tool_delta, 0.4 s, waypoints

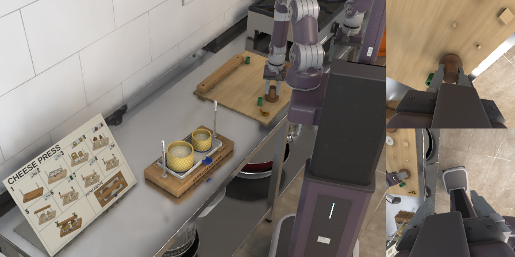R 604 1062 1704, 0 100 0, 96 0 -27, 94. L 360 1307 1827, 0 100 0, 98 0 -18, 33. Base. Camera 1361, 0 64 77, 100 0 0

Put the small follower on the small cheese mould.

R500500500500500500500 L482489436500500500490 B500500500
